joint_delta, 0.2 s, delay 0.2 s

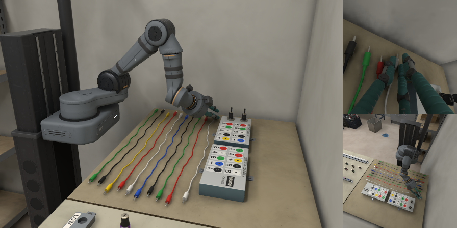R joints -53 62 39 134 88 68 -100, 550 308 848, 43 76 -50, 24 43 87, 19. Torso joints 641. Base. Camera 670 -971 1340, -23 90 -36, 97 25 1

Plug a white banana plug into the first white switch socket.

R606475466486306523549495
